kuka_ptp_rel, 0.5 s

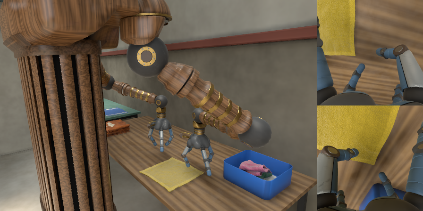R joints 40 54 -104 105 54 -88 98, 537 -58 63, -4 2 -100, 89 -46 -4, 89, tips 0 -56 179, 145 0 158, 0 53 178, -145 0 158. L joints 58 72 -117 117 62 -78 29, 516 236 101, -3 2 -100, -79 62 4, 53, tips 0 36 179, 146 0 157, 0 -36 179, -144 0 159. Torso joints 458. Base. Camera -314 -770 649, 62 76 -22, 77 -64 -4

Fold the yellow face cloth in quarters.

R: PTP_REL {A1 0.14, A2 -0.28, A3 -0.18, A4 -1.30, A5 -0.27, A6 0.80, A7 -1.07}
R: GRIP(79.5)
R: SET_thumb({thumb_x 0.0, thumb_y 6.6, thumb_z 1.0})
R: SET_index({index_x -0.1, index_y 0.0, index_z -0.5})
R: SET_middle({middle_x 0.0, middle_y -7.0, middle_z -1.0})
R: SET_ring({ring_x 0.2, ring_y 0.0, ring_z 0.9})
L: PTP_REL {A1 -5.65, A2 -4.16, A3 2.26, A4 -4.70, A5 -1.06, A6 -1.61, A7 6.74}
L: GRIP(52.8)
